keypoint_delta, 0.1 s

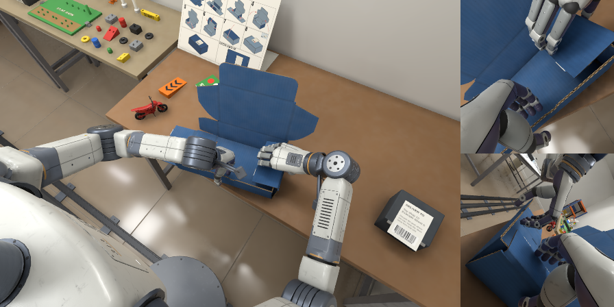R 101 732 379, -19 89 41, -93 -29 21, 70, tips 15 4 124, 21 89 125, 4 89 125, -12 90 122, -27 88 110. L -57 745 352, -11 97 -21, -46 -24 -86, 34, tips 15 -22 125, 21 -71 125, 4 -72 126, -12 -72 122, -27 -74 109. Base. Camera 1588, -4 86 50, 100 5 0

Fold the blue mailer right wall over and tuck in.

R500500500505502499496499501t500499500i499500500m500500500r500500500l499504499 L501507501497499495501502503t500500500i500500500m500500500r500500500l500500500 B500500500
